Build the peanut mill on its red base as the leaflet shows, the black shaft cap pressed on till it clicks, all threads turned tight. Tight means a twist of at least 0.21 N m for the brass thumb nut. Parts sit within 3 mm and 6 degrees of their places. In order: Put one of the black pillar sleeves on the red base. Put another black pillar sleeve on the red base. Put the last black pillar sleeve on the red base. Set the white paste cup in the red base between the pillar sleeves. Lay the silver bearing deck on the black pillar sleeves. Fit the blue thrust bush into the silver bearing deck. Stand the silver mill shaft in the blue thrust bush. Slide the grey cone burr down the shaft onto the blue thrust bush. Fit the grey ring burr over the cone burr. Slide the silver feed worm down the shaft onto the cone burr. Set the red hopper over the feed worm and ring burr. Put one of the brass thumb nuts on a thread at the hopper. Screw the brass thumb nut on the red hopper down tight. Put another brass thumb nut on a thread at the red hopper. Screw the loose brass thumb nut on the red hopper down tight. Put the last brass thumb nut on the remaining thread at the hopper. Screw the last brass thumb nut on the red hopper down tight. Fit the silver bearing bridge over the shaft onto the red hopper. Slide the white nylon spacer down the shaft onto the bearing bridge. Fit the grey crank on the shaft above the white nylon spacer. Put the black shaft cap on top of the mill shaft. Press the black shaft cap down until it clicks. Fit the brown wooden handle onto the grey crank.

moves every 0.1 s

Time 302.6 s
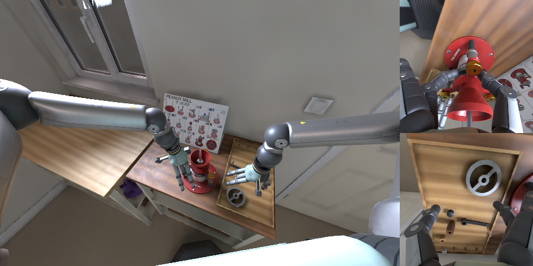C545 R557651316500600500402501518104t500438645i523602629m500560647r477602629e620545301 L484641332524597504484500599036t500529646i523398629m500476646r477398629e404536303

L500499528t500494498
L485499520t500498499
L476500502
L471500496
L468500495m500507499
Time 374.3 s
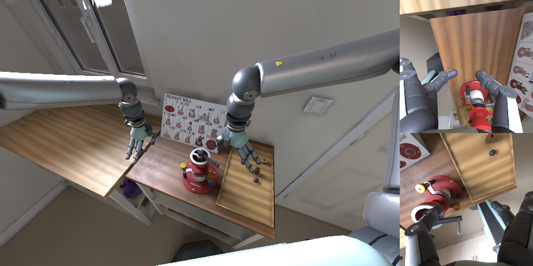C545 R533613331505600496576493435093t500445645i523603629m500555647r477600631e592512310 L435629354500600500551500586034t500527645i523399631m500475647r477399630e398526297

R523514498501501501500t500507500m500495500
R522513498t500506500m500495500e516508495
R522513498501501501500t500506500m500495500e516508494
R522513498t500506500m500495500
R522514498501501500500t500507500m500493500
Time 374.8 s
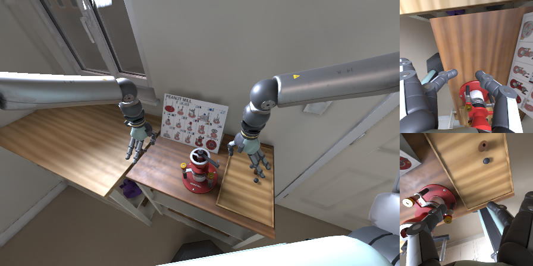C545 R545621331504600497575495435078t500453645i523603629m500548647r477600631e603517306 L435629354500600500551500586034t500527645i523399631m500475647r477399630e397526297

R522514498501501500500t500506500m500495500
R522513498501501501500t500507500m500493500
R522513498t500506500e521520492
R523513498t500506500m500495500e521522492
R523514498501501500500m500495500e519517490
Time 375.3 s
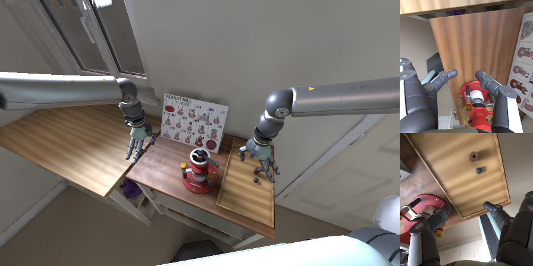C545 R558629330502600498575497434062t500461645i523603629m500540647r477600631e615526301 L435629354500600500551500586034t500527645i523399631m500475647r477399630e397526297

R522514499501501501500t500505500m500495500
R521514498501501501500t500505500m500495500
R522516498t500505500m500493500
R522519499501501500500t500505500m500495500e513520491
R520525499t500505500m500495500e515527491
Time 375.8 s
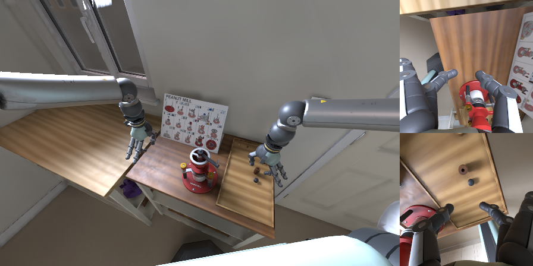C545 R570639330501600499574499432048t500466645i523603629m500533647r477600631e624535294 L435629354500600500551500586034t500527645i523399631m500475647r477399630e397526297

R519532499501501500500t500505500m500495500e512532493
R515535499t500506500m500495500e508527496
R508533499501500500500m500495500e502523501
R503525499t500502499m500498499e499518503
R500516498t500505498i500498502m500492498r500501499
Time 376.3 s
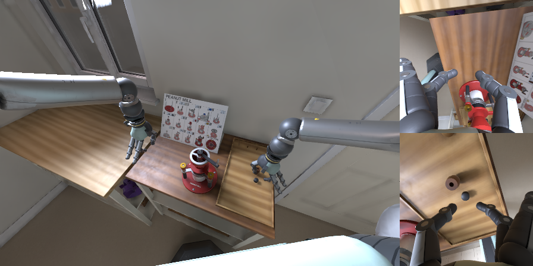C545 R575655330501600499574499432037t500472645i523603629m500527646r477600631e628548292 L435629354500600500551500586034t500527645i523399631m500475647r477399630e397526297

R499508499t500501500i500499500m500499500r500502498
R499503499t500504499i500499501m500496499
Rt500499501i500500499m500501501
Ri500503497r500504496
Ri500503497
R499499499
hold
Ri500504496
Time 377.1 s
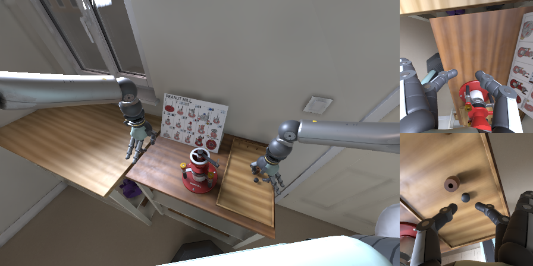C545 R575657330500600500574500432034t500473645i523600631m500525646r477600631e628550293 L435629354500600500551500586034t500527645i523399631m500475647r477399630e397526297

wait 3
R499499499
hold
hold
R499499498
hold
R499500499
R499505499
R499510499e499509503
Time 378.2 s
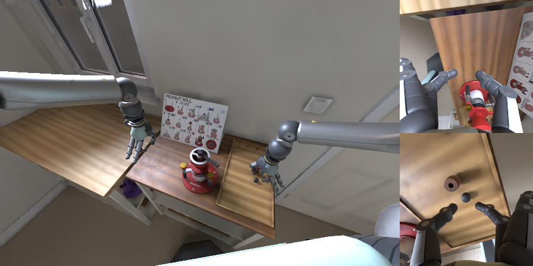C545 R575658330500600500574500432034t500473645i523600631m500525646r477600631e627550293 L435629354500600500551500586034t500527645i523399631m500475647r477399630e397526297

R500516500e498513504
R500519500
R500515499
R499509499
R499504499
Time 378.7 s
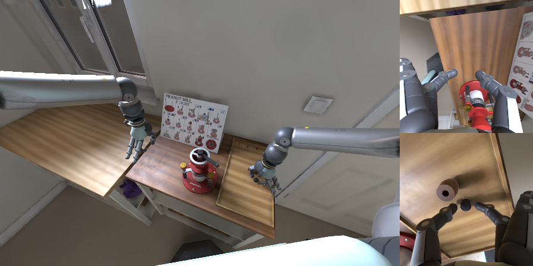C545 R575666330500600500574499432034t500473645i523600631m500525646r477600631e626555295 L435629354500600500551500586034t500527645i523399631m500475647r477399630e397526296

hold
hold
Rt500502500i500503498m500499500r500503498
Rt500506500m500495500
Rt500509500m500492500
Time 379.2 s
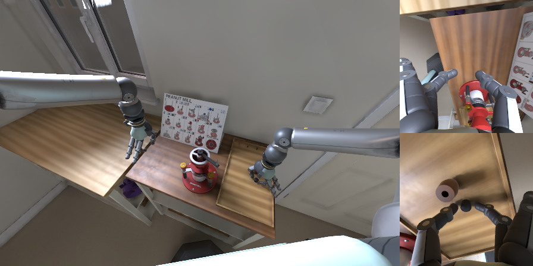C545 R575667330500600500574500432029t500476645i523602630m500523646r477602630e626555295 L435629354500600500551500586034t500527645i523399631m500475647r477399630e397526296

hold
Rt500504499i500499501m500494499r500499500
Rt500501500i500501500m500499500r500501500
Rt500504499i500499500m500495499
Rt500509497i500497503m500488496r500498502
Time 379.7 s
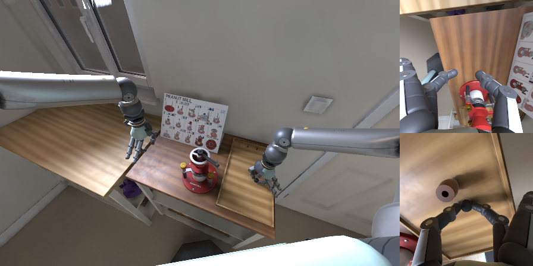C545 R575667330500600500574500432019t500481645i523601630m500518647r477603629e626555295 L435629354500600500551500586034t500527645i523399631m500475647r477399630e397526297

Rt500513495i500494505m500481492r500494505
Rt500513495i500493505
Ri500493505m500481492r500494505
Ri500493505r500494505
Ri500493504r500493505
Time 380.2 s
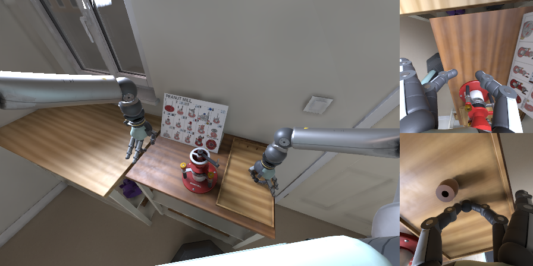C545 R575667330500600500574500432016t500482644i523591638m500516646r477594636e626555295 L435629354500600500551500586034t500527645i523399631m500475647r477399630e397526297

Ri500493504r500493504
Ri500493504r500493504
R500498498i500493504r500493504
R499492498i500493504r500493504
R497483499i500494503r500493504
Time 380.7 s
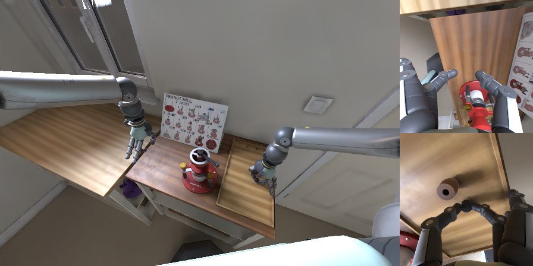C545 R575664330500600500574500432016t500482644i523581644m500516646r477584642e626554294 L435629354500600500551500586034t500527645i523399631m500475647r477399630e397526296

R489471500500499500500r500493504
R480462501
R470460501
R464463501
R461466501
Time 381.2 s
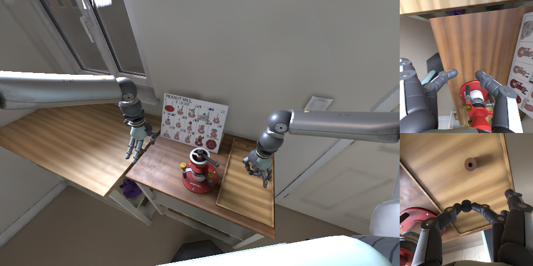C545 R561645331500600500574500433016t500482644i523579645m500516646r477578645e622548299 L435629354500600500551500586034t500527645i523399631m500475647r477399630e397526297

R460466502e474478525
R461466501499500501500e470469523
R461467501e469465520
R461467501e466467518
R461466502e467470515
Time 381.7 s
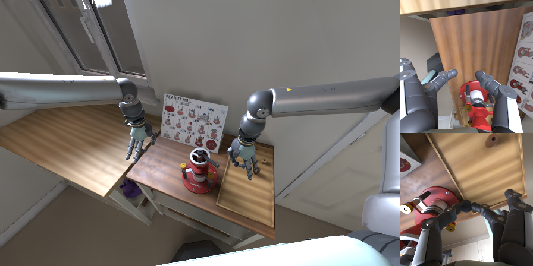C545 R540628333500600500574500432016t500482644i523579645m500516646r477578645e607532310 L435629354500600500551500586034t500527645i523399631m500475647r477399630e397526297

R460466502e464468512
R461467502e464470509
R462467502e466476508
R462467502e466479506
R461467502e463472501
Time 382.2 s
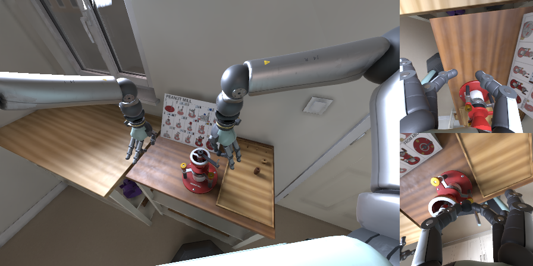C545 R518610334500600500573500432016t500482644i523579645m500516646r477578645e588517314 L435629354500600500551500586034t500527645i523399631m500475647r477399630e397526297

R461467502500499500500e463472498
R460470502e464480500
R461478502e465489503
R471497502500500501500e473500506
R482515501
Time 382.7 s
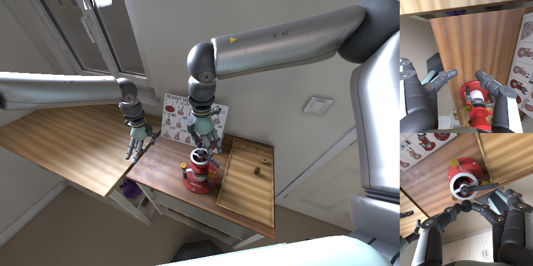C545 R499601336500600500574500433016t500482644i523579645m500516646r477578645e570507315 L435629354500600500551500586034t500527645i523399631m500475647r477399630e398526297

R493519500
R500514499
R502506498
hold
hold
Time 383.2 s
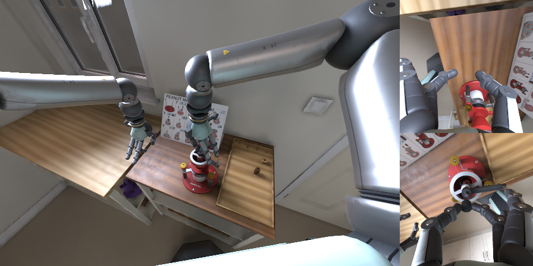C545 R498606336499600500574501433016t500482644i523579645m500516646r477578645e567511317 L435629354500600500551500586034t500527645i523399631m500475647r477399630e397526296

hold
hold
hold
R502500499
R502500499
hold
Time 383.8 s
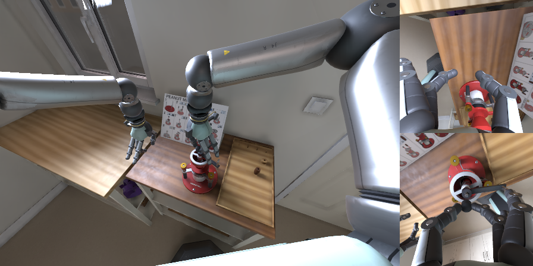C545 R498606336499600500574501433016t500482644i523579645m500516646r477578645e568511317 L435629354500600500551500586034t500527645i523399631m500475647r477399630e398526296

hold
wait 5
R505500502501500499500
R508502505
R506504505
R504507503
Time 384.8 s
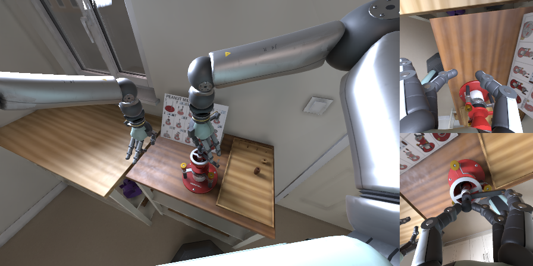C545 R500608338500600501574500433016t500482644i523579645m500516646r477578645e569512317 L435629354500600500551500586034t500527645i523399631m500475647r477399630e398526296

R502507500
R501507499
R500507498
R500506498
R501503499
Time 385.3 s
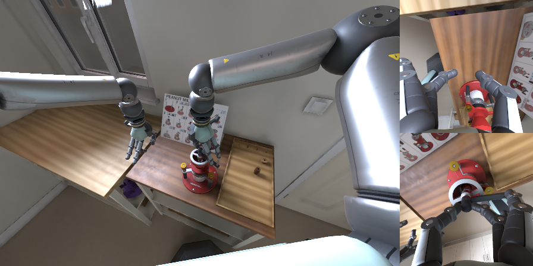C545 R501612338500600501574500433016t500482644i523579645m500516646r477578645e568514319 L435629354500600500551500586034t500527645i523399631m500475647r477399630e398526296

hold
hold
hold
hold
Rt500507498m500489496
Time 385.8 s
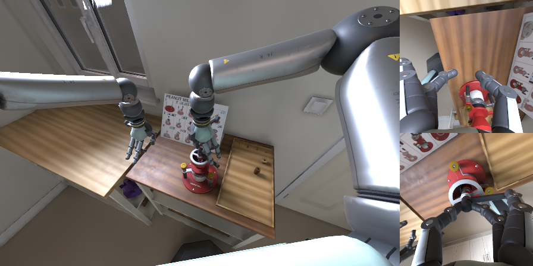C545 R501612338500600501574500433016t500482644i523579645m500516646r477578645e568514319 L435629354500600500551500586034t500527645i523399631m500475647r477399630e398526296

Rt500501500m500498500
Rt500499500m500501500
hold
Rt500499499m500500499
Rt500499500m500501500
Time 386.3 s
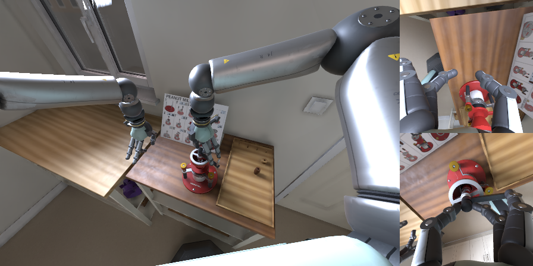C545 R501612338500600501574500433020t500480645i523579645m500518646r477578645e568514319 L435629354500600500551500586034t500527645i523399631m500475647r477399630e398526296

Rt500496500m500504500
Rt500496500
Ri500502499r500502499
Ri500512493r500513493
R501498498t500500501i500514492m500499500r500514492
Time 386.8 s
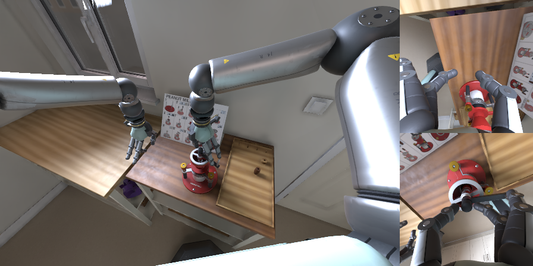C545 R501612338500600501574500433028t500477645i523584642m500522646r477584642e568514319 L435629354500600500551500586034t500527645i523399631m500475647r477399630e398526296

R501494498t500500501i500516490m500499500r500514492
R502490498t500502500i500516489m500498500r500516488
R502488498t500503499i500511492m500496499r500511491
R501490498499500500500t500501499i500507494m500500501r500508493
Rm500500501
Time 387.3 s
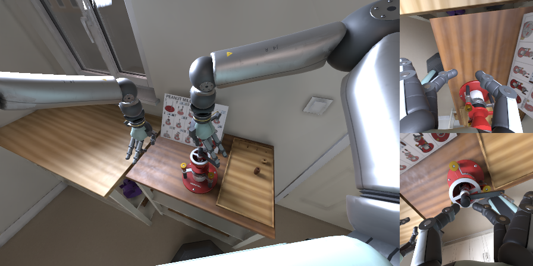C545 R501607338500600500574500433024t500478644i523602630m500520646r477601630e569512317 L435629354500600500551500586034t500527645i523399631m500475647r477399630e398526297

hold
Ri500503497
R501499498t500500501
R501499498t500502501i500503497m500496500
Rt500504500m500494499
Rt500505500m500494499
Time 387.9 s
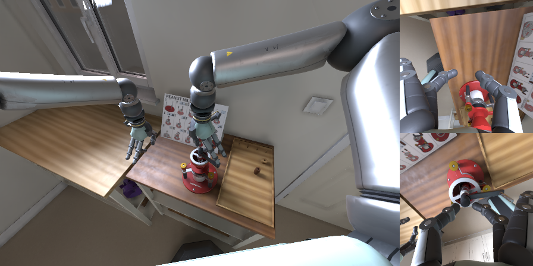C545 R501607338500600500574500433021t500479645i523599632m500518647r477603629e569512317 L435629354500600500551500586034t500527645i523399631m500475647r477399630e398526296

Rt500505500m500494500
Rt500505500m500495500
Rt500505500i500504496m500495500
Rt500505500m500494500
Rt500505500m500495500
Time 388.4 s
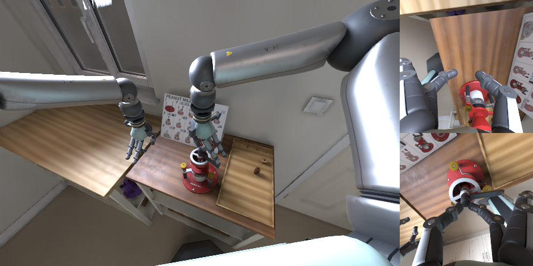C545 R501607338500600500574500433007t500486645i523598633m500510647r477603629e569512317 L435629354500600500551500586034t500527645i523399631m500475647r477399630e398526296

Rt500505500m500495500
Rt500505500m500495500
R501500499t500505500
R501504499t500502499m500497498
R500507499t500511495i500503498m500482491r500497503
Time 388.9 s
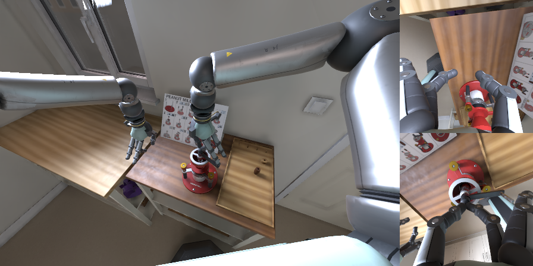C545 R501608338500600500574500433000t500491645i523598633m500506647r477603629e569512318 L435629354500600500551500586034t500527645i523399631m500475647r477399630e398526297

R500509499i500496503m500484492r500494505
R501512498t500506498m500490496
R502515498i500498502r500495504
R502516498i500499501r500496503
R502517499r500498502
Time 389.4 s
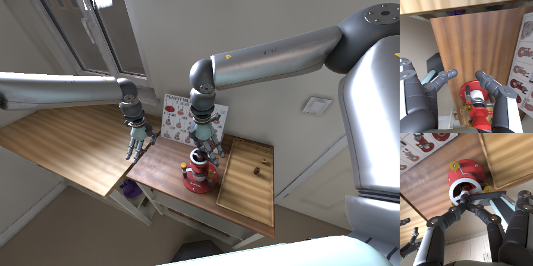C545 R501609339499600501574501433000t500490645i523596635m500506646r477596635e569513319 L435629355500600500551500586034t500527645i523399631m500475647r477399630e398527298

Ri500502499r500499500
hold
Ri500503497r500503498
R503514498i500503497m500490497r500503498
R503508498t500503499i500504497m500495499r500503497
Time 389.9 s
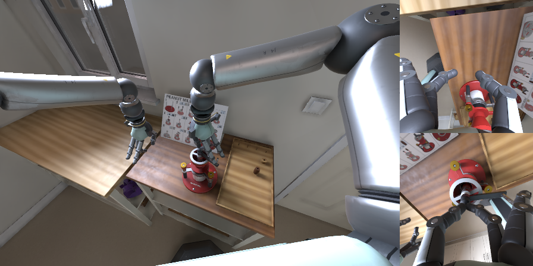C545 R501609339499600501574501433000t500491645i523595635m500506646r477594636e569513319 L435629355500600500551500586034t500527645i523399631m500475647r477399630e398527298

R502502498t500499500m500501500r500504497
R502497498t500494500m500508500r500506495
R501494498t500497500i500504497m500505500r500507494
Rt500494500i500504496m500507500
Rt500493500i500504496m500507500
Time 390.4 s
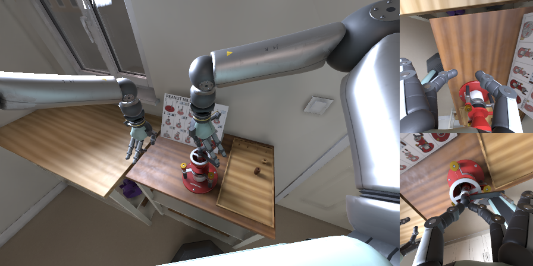C545 R501607338500600500574500433007t500487645i523600632m500511646r477600631e569512317 L435629354500600500551500586034t500527645i523399631m500475647r477399630e398526296

Rt500490500i500503497m500510500r500503497
hold
R501500499
Re497498499
hold
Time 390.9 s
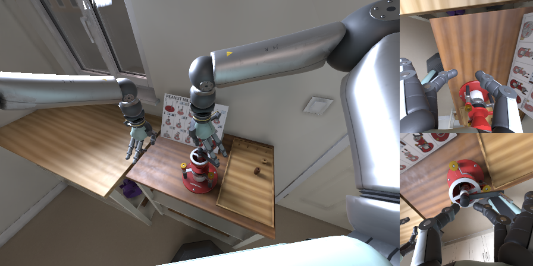C545 R501607338500600500574500433025t500478645i523602629m500521646r477600632e569512317 L435629354500600500551500586034t500527645i523399631m500475647r477399630e398526296

R500501499t500498500m500502500
R499505500501500500500
R499509500
R500510500501500500500
R500508499
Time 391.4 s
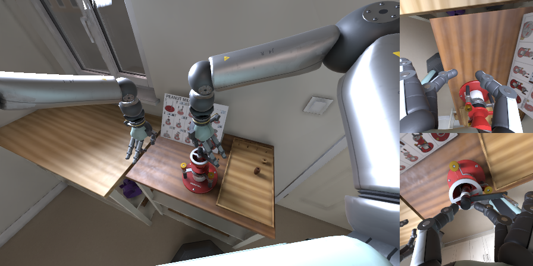C545 R501610338500600501574500433029t500476645i523602629m500523646r477600632e568513318 L435629354500600500551500586034t500527645i523399631m500475647r477399630e398526296

hold
R501500499
Rt500501500r500503497
Rt500504500m500496500
Rt500505500m500493500
Rm500496500
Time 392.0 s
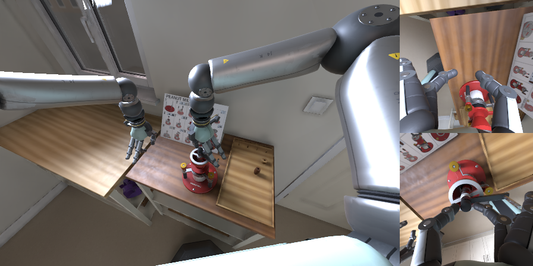C545 R501611338500600501574500433024t500478645i523602629m500520646r477600632e568514318 L435629354500600500551500586034t500527645i523399631m500475647r477399630e398526296

Rt500505500m500496500r500503497
Rt500499500m500496500
Rt500499500
Rt500503499m500496499r500503497
Rt500510497i500496504m500490496r500500499
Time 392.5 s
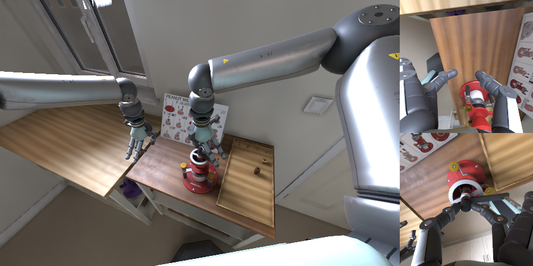C545 R501611338501600501574500433019t500479645i523602629m500516647r477599632e568514318 L435629354500600500551500586034t500527645i523399631m500475647r477399630e398526296

Ri500494505m500491496r500496503
Rr500494504
Ri500494505m500490496r500495504
Ri500494505m500489496r500497502
Rt500508497i500493505
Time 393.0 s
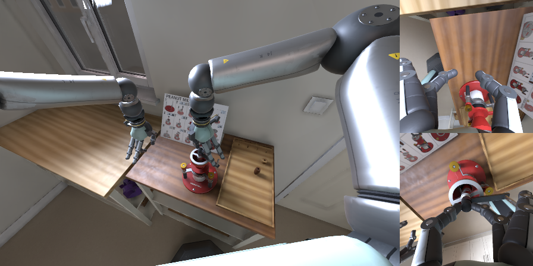C545 R501611338500600501574500433017t500482645i523595635m500516646r477590640e568514318 L435629354500600500551500586034t500527645i523399631m500475647r477399630e398526296

Ri500493505m500488496
Rt500509497r500498501
Ri500495503m500487495r500496502
R501497498i500497502
R501496498r500496502
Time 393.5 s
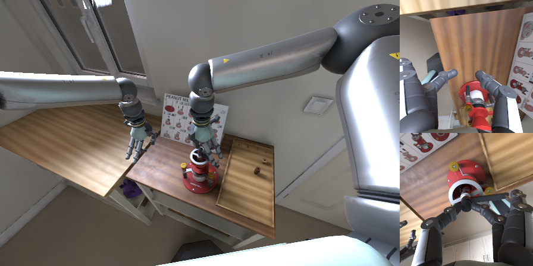C545 R501611338501600501574500433016t500482645i523587641m500516646r477586642e568513318 L435629354500600500551500586034t500527645i523399631m500475647r477399630e398526296

R500496499t500510496i500498501m500485494r500495502
Rt500512496i500499500m500483493r500495502
Rt500513495m500482492r500495502
Ri500498501r500496502
Ri500496502
hold
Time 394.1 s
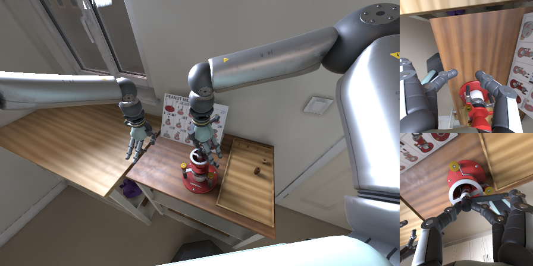C545 R501611338500600501574500433016t500482645i523584643m500516646r477579645e568513318 L435629354500600500551500586034t500527645i523399631m500475647r477399630e398526296

R501499499
R501502500i500497501
hold
R500500499
Ri500498501m500481492
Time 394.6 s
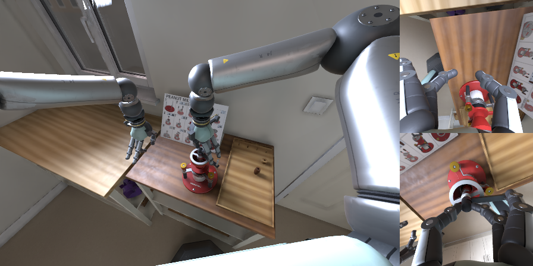C545 R500611339500600501574501433016t500483644i523579644m500516646r477578645e568514319 L435629354500600500551500586034t500527645i523399631m500475647r477399630e398526296

hold
hold
hold
R501500498
hold
hold
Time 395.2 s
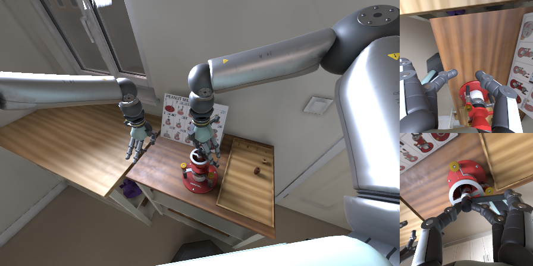C545 R500612338500600501574500433016t500483644i523578645m500516646r477578645e568514319 L435629354500600500551500586034t500527645i523399631m500475647r477399630e398526297

Rt500510496m500484493
Rt500504499m500493498
Rt500499500m500500501
Rm500501500
Rt500499500
Rt500499500m500501499
Rt500498500m500502500
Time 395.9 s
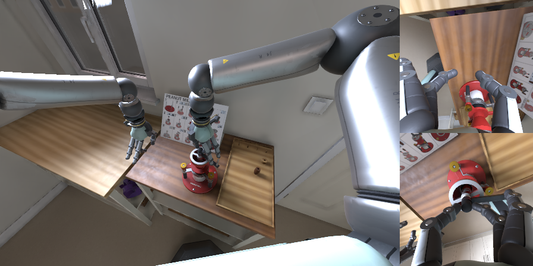C545 R501612338501600501574500433020t500480645i523578645m500518646r477578645e568514319 L435629354500600500551500586034t500527645i523399631m500475647r477399630e398526296

Rt500493500i500506497m500506500r500506497
Rt500493500i500514492m500507500r500514492
Ri500514492m500505500r500516491
Ri500513492r500516490
Ri500512492r500513491
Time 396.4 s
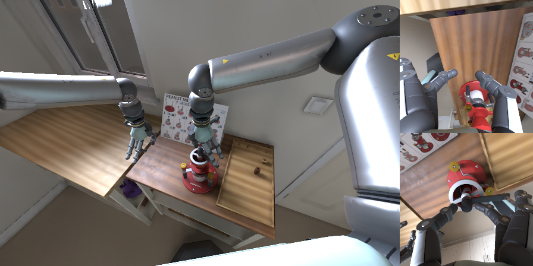C545 R500612338501600501574500433033t500474645i523593637m500525646r477595635e568514319 L435629354500600500551500586034t500527645i523399631m500475647r477399630e398526296

Ri500510492r500509493
Ri500507494
Ri500503497
Ri500502498
Rr500501499
hold
R501493498i500503498
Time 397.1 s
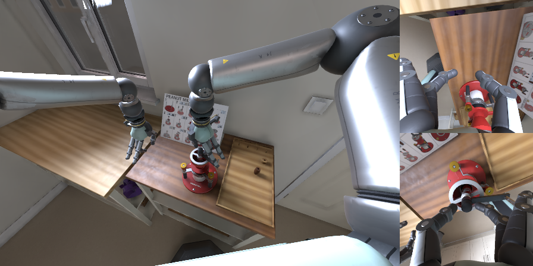C545 R500612338500600501574500433033t500473645i523598633m500525646r477602630e568514318 L435629354500600500551500586034t500527645i523399631m500475647r477399630e398526296

R503485499i500505496
R514480499i500504496r500502498
R527480499i500503497m500501500
R539494500i500502498
R545512501t500499500i500504496e535507494
